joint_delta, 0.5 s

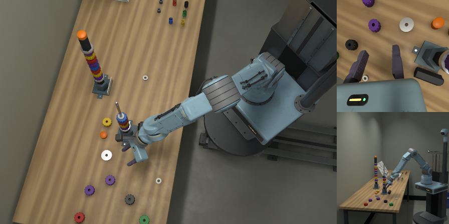R joints -9 45 -23 107 -21 -19 -133, 686 -97 829, 68 -17 -71, -25 -97 -1, 52. Torso joints 444. Base. Camera 760 268 2211, -21 -27 -94, -80 60 1

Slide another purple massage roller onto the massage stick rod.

R568631583292402519517500 B500500500
